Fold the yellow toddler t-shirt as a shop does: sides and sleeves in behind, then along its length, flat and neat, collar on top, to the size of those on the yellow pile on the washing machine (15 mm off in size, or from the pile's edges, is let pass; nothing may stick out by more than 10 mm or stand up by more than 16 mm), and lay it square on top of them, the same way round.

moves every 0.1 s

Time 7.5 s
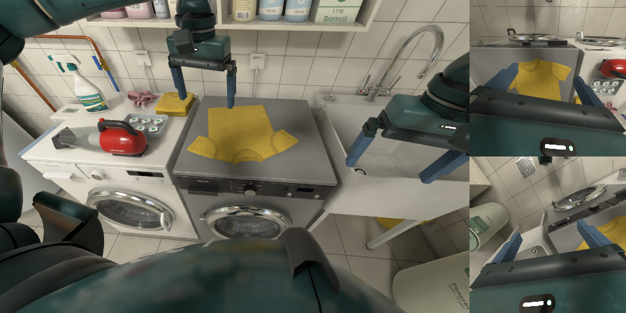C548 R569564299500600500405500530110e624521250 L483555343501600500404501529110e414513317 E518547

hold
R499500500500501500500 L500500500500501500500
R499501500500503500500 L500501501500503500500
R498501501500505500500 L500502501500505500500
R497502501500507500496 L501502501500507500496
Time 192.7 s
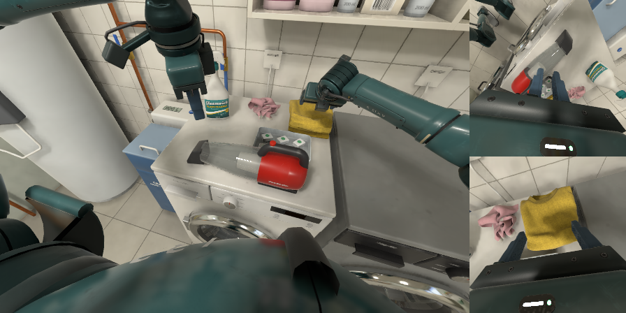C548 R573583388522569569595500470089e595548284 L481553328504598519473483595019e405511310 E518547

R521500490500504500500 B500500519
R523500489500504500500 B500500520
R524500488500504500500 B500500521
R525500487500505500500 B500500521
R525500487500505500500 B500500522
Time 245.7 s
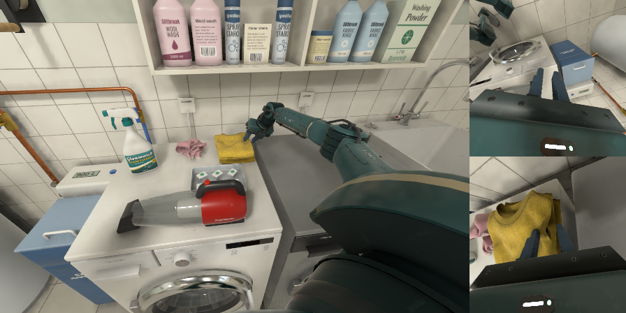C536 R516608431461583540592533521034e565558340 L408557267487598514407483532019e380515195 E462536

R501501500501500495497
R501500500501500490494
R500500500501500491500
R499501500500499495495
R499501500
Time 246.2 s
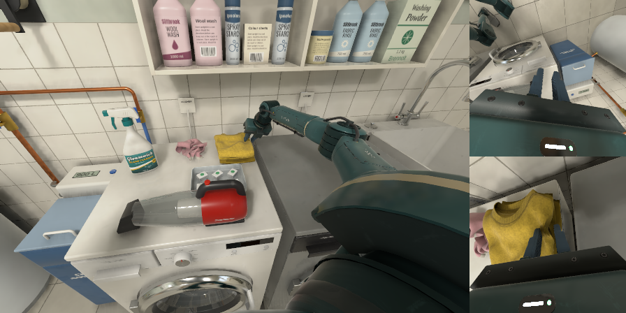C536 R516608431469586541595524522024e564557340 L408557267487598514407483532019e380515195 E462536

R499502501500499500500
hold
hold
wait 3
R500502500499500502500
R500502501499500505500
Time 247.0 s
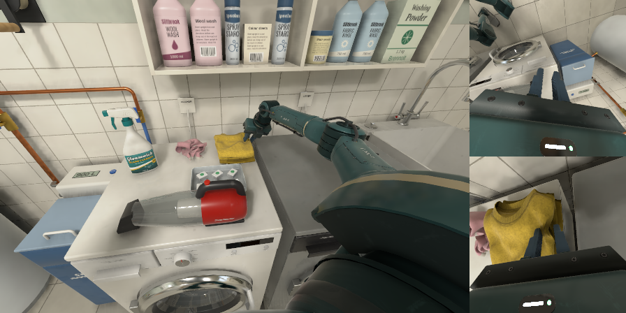C536 R516608431467585541594526523024e563557340 L408557267487598514407483532019e380515195 E462536

R500502501499500504500
hold
hold
hold
hold
R500502500500499502500
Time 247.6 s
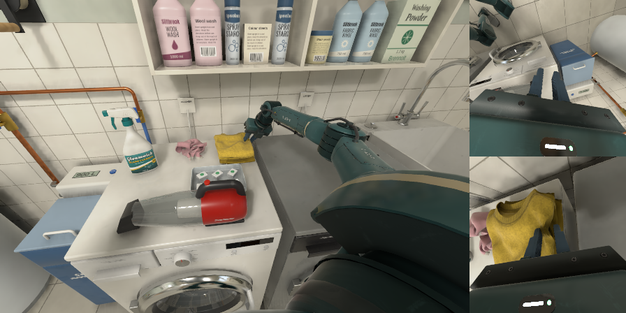C536 R515608431463584540593530523024e564557340 L408557267487598514407483532019e380515195 E462536

R500503500500499504500
R500503501499499503500
hold
hold
hold
hold
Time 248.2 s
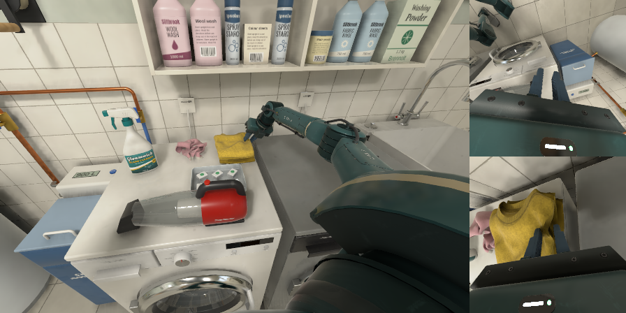C536 R515608431460583539591533524024e564558340 L408557267487598514407483532019e380515195 E462536

R499503500501500500496
R498503499501500500492
R497503499500499502500
R498504500499498503493
R497504500499498505500
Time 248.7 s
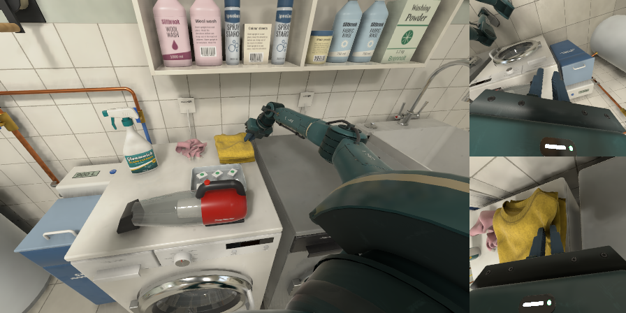C536 R514607431456581539589537525011e564558340 L408557267487598514407483532019e380515195 E462536

R498504500499499504497
R498503499499499502500
R498504499
R498504500
R499504500500500500500
hold
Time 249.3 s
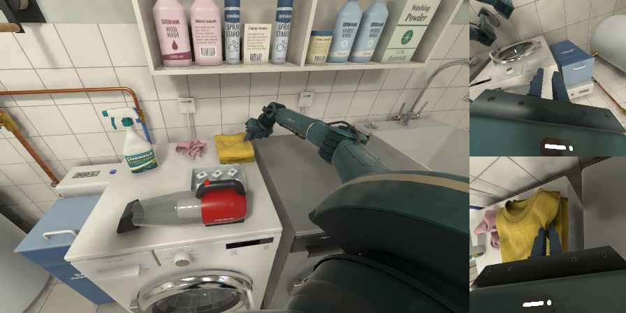C536 R514607431452579538588540526008e565559340 L408557267487598514407483532019e380515195 E462536

R499504500500500500504
hold
R499504500499499499497
R499504500499499499496
hold
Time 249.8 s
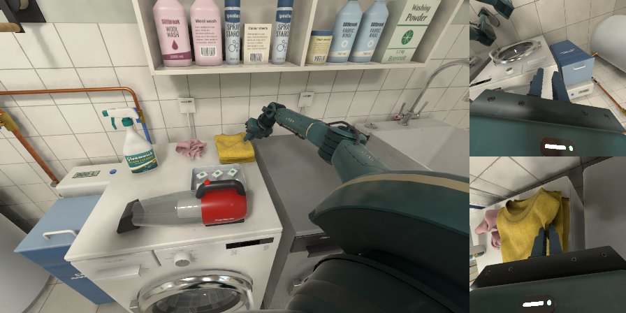C536 R513607431452579538588541526007e564559340 L408557267487598514407483532019e380515195 E462536

R500501501500500500500
hold
hold
R500502500500500500505
hold
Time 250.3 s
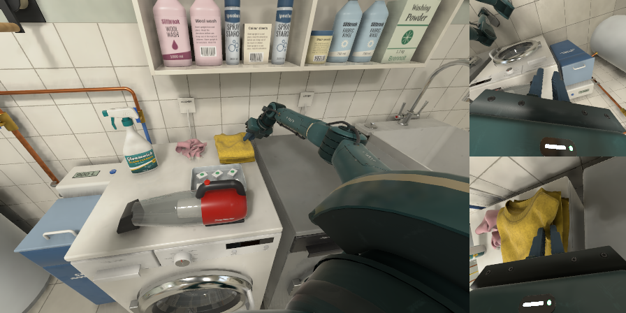C536 R514607431452579538587541526012e564559340 L408557267487598514407483532019e380515195 E462536

R500501500500500500496
hold
hold
hold
R500502500500500499497
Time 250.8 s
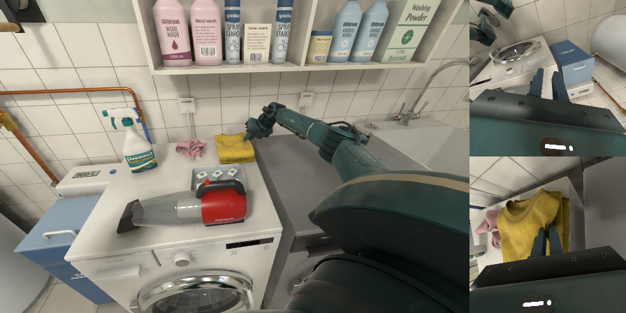C536 R513607431452579538587541526006e565559340 L408557267487598514407483532019e380515195 E462536

hold
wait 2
R501501501
R502499501
R502498502499500500507
R502497502
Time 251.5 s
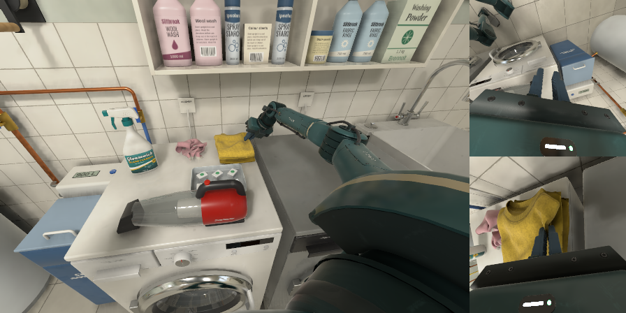C536 R514606431452579538588541526006e564559340 L408557267487598514407483532019e380515195 E462536

R501496502500500500500
R502496501
hold
hold
hold
R499500501
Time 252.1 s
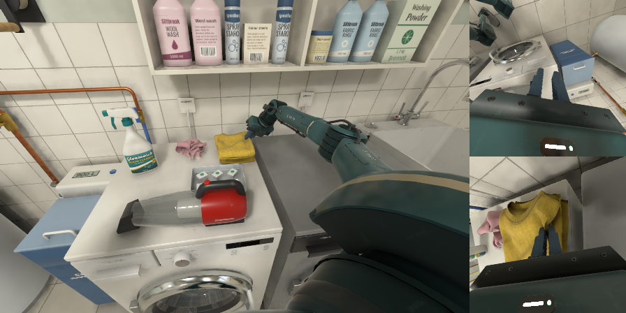C536 R514605432452579538588541526006e564558340 L408557267487598514407483532019e380515194 E462536

R499500502
R499500503
R499500503
R499500503501500500500
R499500503
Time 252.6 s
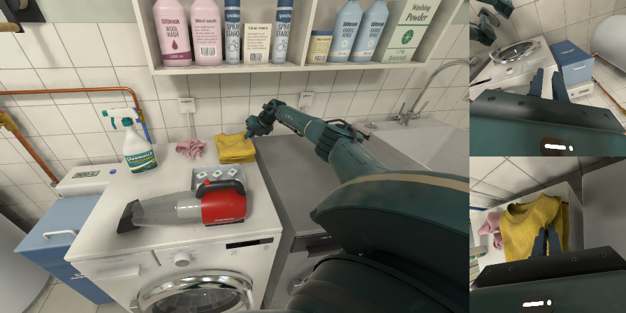C536 R514605433452579538588541526006e562558340 L408557267487598514407483532019e380515194 E462536

R499500503
R499500503
R499500503
hold
hold
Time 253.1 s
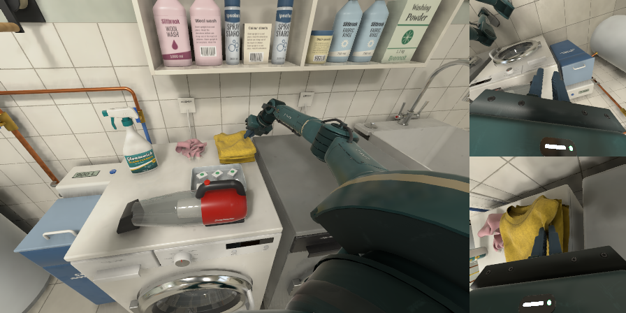C536 R514605434452579538588540526006e560558341 L408557267487598514407483532019e380515194 E462536

hold
hold
R500502501
R500503500
R500504500
R501503500500501500510
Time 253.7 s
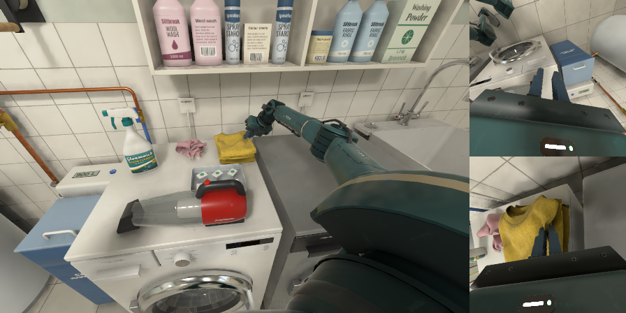C536 R514606434452579538588540526006e560559341 L408557267487598514407483532019e380515194 E462536

R501503500500500500506
R502502501500500500510
R502502501500501498500
R503501501501503495507
R504500501501504493500
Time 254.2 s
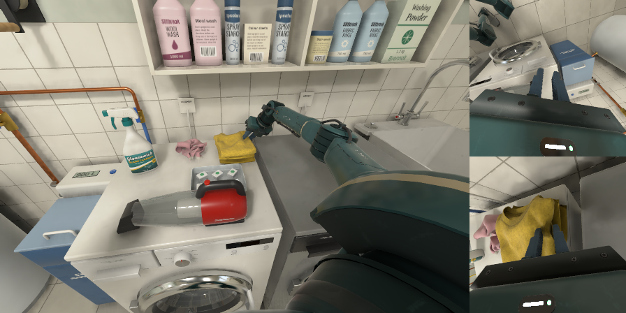C536 R514607435454580539589539525021e560558341 L408557267487598514407483532019e380515194 E462536

R504499501501503494500
R502499500500502496500
R501500500
hold
hold
